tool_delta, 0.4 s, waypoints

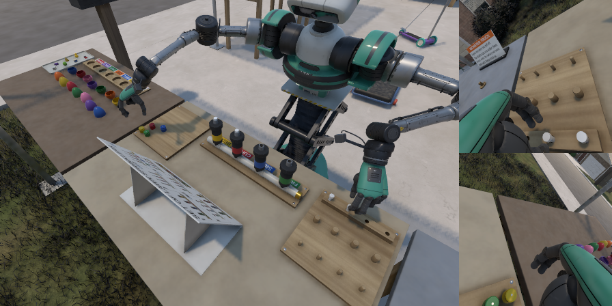R -425 592 792, -1 100 0, -100 -1 -2, 59, tips 15 10 125, 24 84 126, 7 84 125, -10 40 66, -22 39 59. L 357 628 367, 0 100 1, 25 -1 97, 31, tips 15 -24 124, 24 -70 125, 7 -70 125, -10 -40 66, -21 -39 60. Base. Camera 699, -3 73 68, 100 3 0

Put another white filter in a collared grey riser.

R500500500500500500501t500500500i500500500l500500500 L500500525500499500485t500492500i500509500m500509500l500500500 B500500500
